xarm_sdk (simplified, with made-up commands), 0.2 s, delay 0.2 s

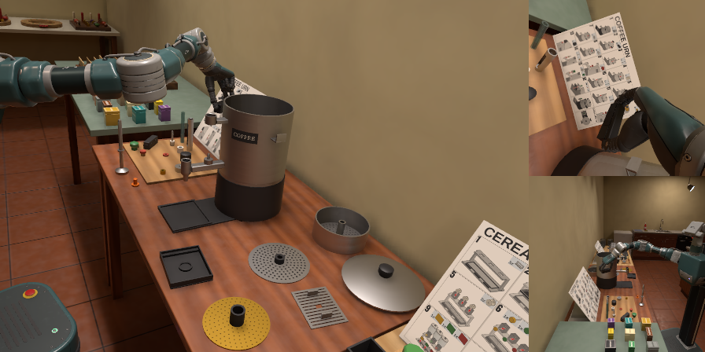R 683 -248 266, 12 -32 -94, 94 35 1, 74, tips 15 3 125, 24 92 126, 6 92 125, -10 43 56, -22 42 51. Base. Camera -171 -1206 656, 68 58 -45, 69 -71 12
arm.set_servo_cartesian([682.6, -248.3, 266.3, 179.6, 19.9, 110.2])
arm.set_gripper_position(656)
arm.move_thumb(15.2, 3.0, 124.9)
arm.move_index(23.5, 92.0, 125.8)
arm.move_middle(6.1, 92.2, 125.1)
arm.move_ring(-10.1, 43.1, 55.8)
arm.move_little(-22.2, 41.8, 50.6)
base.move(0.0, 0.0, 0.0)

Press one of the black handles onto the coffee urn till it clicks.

arm.set_servo_cartesian([675.0, -282.3, 323.3, 180.0, 19.9, 92.5])
arm.set_gripper_position(526)
arm.move_thumb(16.4, 34.9, 121.9)
arm.move_index(22.5, 77.1, 126.1)
arm.move_middle(6.0, 76.2, 123.3)
arm.move_ring(-10.4, 42.5, 56.1)
arm.move_little(-21.6, 41.9, 51.3)
base.move(0.0, -0.1, 0.0)
